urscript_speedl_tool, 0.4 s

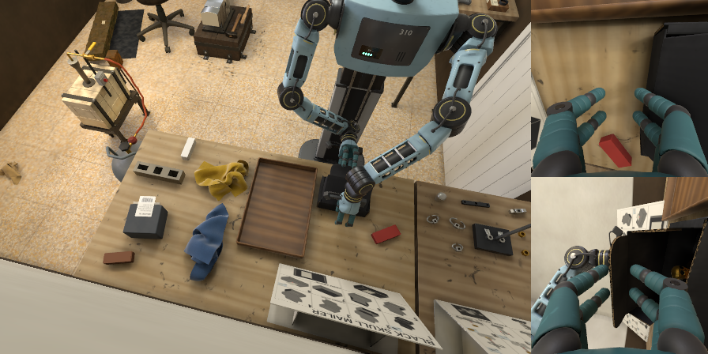R 294 920 508, -22 -23 -95, -4 97 -22, 28, tips 19 -22 131, 19 22 131, -19 22 131, -19 -22 131. L 274 994 349, -3 98 -17, 21 18 96, 38, tips 19 27 132, 19 -26 131, -19 -27 131, -19 27 132. Base. Camera 1054, -1 89 46, 100 1 0

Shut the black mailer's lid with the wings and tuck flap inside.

speedl(in_tool([0.000, 0.000, 0.000, 0.00, 0.00, 0.00]), a=5) # right
rq_move(215) # right
set_thumb([0.000, 0.012, 0.000]) # right
set_index([0.000, -0.013, 0.001]) # right
set_middle([0.000, -0.015, 0.000]) # right
set_ring([0.000, 0.013, 0.001]) # right
speedl(in_tool([0.000, 0.000, 0.000, 0.00, 0.00, 0.00]), a=5) # left
rq_move(169) # left
set_thumb([0.000, 0.000, 0.000]) # left
set_index([0.000, 0.000, 0.000]) # left
set_middle([0.000, 0.000, 0.000]) # left
set_ring([0.000, -0.001, -0.003]) # left
set_base([0.000, 0.000, 0.000])
